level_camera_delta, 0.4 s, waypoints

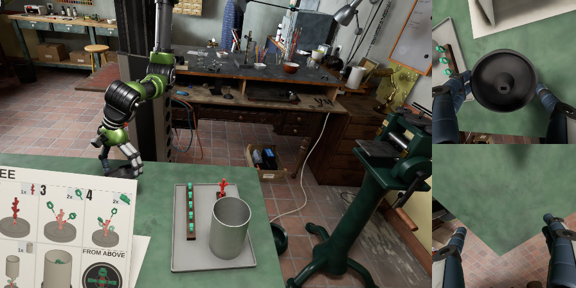R -743 428 561, 0 100 -1, -53 -1 -85, 126, tips 0 -75 146, 12 74 147, -12 74 147. L -254 515 577, 21 92 -32, -91 30 27, 102, tips 0 60 146, 12 -59 147, -12 -59 147. Base. Camera 631, 5 56 83, 100 -9 0

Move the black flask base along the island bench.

R500500500 L525494509508435520485t500492501i500507501m500506501 B500500500
